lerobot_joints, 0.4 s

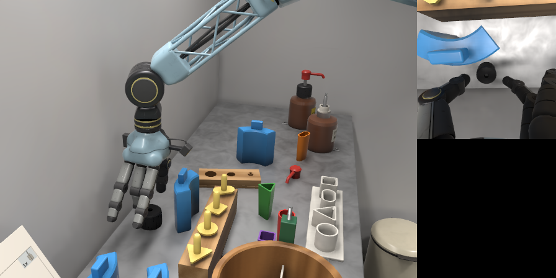R joints 6 70 15 60 -19 52 -65, 929 18 86, 0 0 -100, 24 97 0, 71, tips 0 -48 176, 30 122 159, 0 46 178, -30 125 157. Torso joints 643. Base. Camera 707 830 623, 10 -90 -42, -99 -11 1
{"j1.pos": 6.1, "j2.pos": 70.2, "j3.pos": 15.4, "j4.pos": 59.5, "j5.pos": -18.6, "j6.pos": 52.3, "j7.pos": -65.2, "grip.pos": 47, "thumb_x.pos": 0.0, "thumb_y.pos": -48.1, "thumb_z.pos": 175.6, "index_x.pos": 30.3, "index_y.pos": 122.1, "index_z.pos": 159.4, "middle_x.pos": 0.0, "middle_y.pos": 46.0, "middle_z.pos": 178.1, "ring_x.pos": -30.3, "ring_y.pos": 124.6, "ring_z.pos": 156.8, "t1.pos": 642.5, "forward.pos": 0.0, "left.pos": 0.0, "turn_left.pos": 0.0}

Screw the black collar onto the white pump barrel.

{"j1.pos": 6.0, "j2.pos": 70.5, "j3.pos": 15.3, "j4.pos": 59.5, "j5.pos": -18.6, "j6.pos": 51.8, "j7.pos": -65.2, "grip.pos": 47, "thumb_x.pos": 0.0, "thumb_y.pos": -48.3, "thumb_z.pos": 175.7, "index_x.pos": 30.3, "index_y.pos": 125.4, "index_z.pos": 156.1, "middle_x.pos": 0.0, "middle_y.pos": 46.4, "middle_z.pos": 178.1, "ring_x.pos": -30.3, "ring_y.pos": 124.7, "ring_z.pos": 156.7, "t1.pos": 642.5, "forward.pos": 0.2, "left.pos": 0.0, "turn_left.pos": 0.0}
